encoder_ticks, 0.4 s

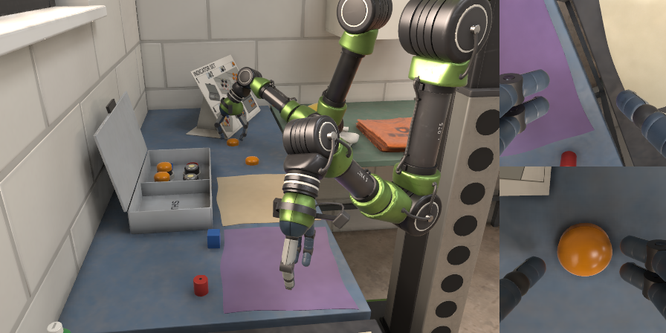R joints 46 11 104 24 -82 146, 452 -546 36, 0 0 -100, -99 15 0, 58, tips 0 -38 146, 12 37 147, -12 37 147. L joints 23 -4 138 -26 -100 -151, 376 397 119, 0 0 -100, 43 90 0, 52, tips 0 35 146, 12 -34 146, -12 -34 146. Torso joints 568. Base. Camera 502 1003 594, -7 -91 -41, -100 8 -1
2576,2172,3233,2317,1113,3707,58,0,-38,146,12,37,147,-12,37,147,2311,2004,3614,1757,909,331,52,0,35,146,12,-34,146,-12,-34,146,568,0,0,2048

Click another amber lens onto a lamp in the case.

2577,2161,3212,2320,1144,3693,58,0,-38,146,12,37,147,-12,37,147,2311,2004,3614,1757,909,331,53,0,35,146,12,-34,146,-12,-34,146,568,0,0,2048
